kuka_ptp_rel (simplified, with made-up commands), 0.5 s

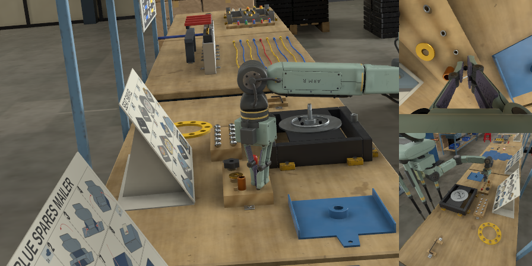R joints -74 97 86 77 83 95 117, 720 341 56, 0 0 -100, -85 52 0, 8. Torso joints 619. Base. Camera 797 1758 614, 4 -96 -29, -100 -1 -9

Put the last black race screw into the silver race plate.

PTP_REL {A1 -0.89, A2 2.83, A3 -2.46, A4 2.66, A5 -2.73, A6 2.53, A7 -3.40}
GRIP(0.0)
